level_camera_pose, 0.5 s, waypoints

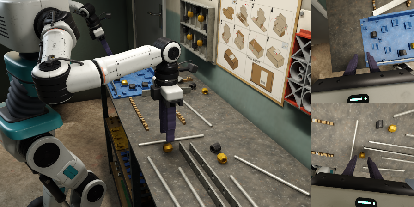R 25 483 795, 0 100 0, 31 0 -95, 42. L -247 468 1565, 36 93 11, 29 0 -96, 36. Base. Camera 552, -1 43 90, 100 2 0
R506621449500600500531500405042 L438617641536593511529500404036 B500500500

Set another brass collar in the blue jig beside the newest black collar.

R507632449500600500531500405042
